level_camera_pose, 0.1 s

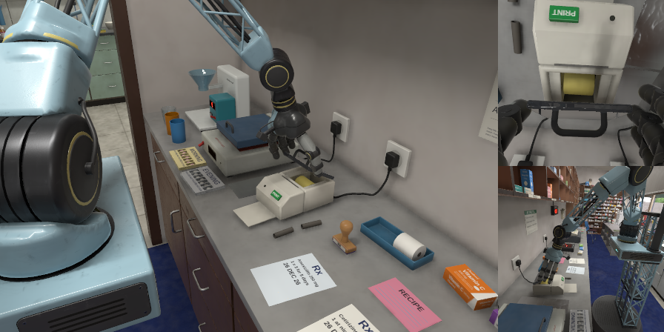R 138 471 940, 28 94 18, -51 -1 86, 122, tips 0 -75 176, 30 80 178, 0 70 180, -30 81 179. Camera 613, -1 46 89, 100 1 0
R534618485528594518449499586122t500500500i500500500m500500500r500500500

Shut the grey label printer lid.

R534618485528594518449499586105t500512503m500495501r500499500
